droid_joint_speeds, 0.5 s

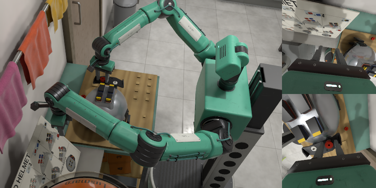R joints 129 11 -127 80 -46 75 151, 629 -43 251, -1 0 -100, 98 -19 -1, 36. L joints 126 32 -124 65 -58 92 26, 704 317 312, 0 0 -100, 4 -100 0, 45. Torso joints 503. Base. Camera 388 966 1350, 3 -66 -75, -98 -15 10

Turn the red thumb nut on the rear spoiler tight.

[-0.03, 0.04, 0.08, 0.02, -0.07, 0.02, -0.31, 0.67, 0.00, 0.00, 0.00, 0.00, 0.00, 0.00, 0.00, 0.59, 0.000, 0.000, 0.000, 0.000]
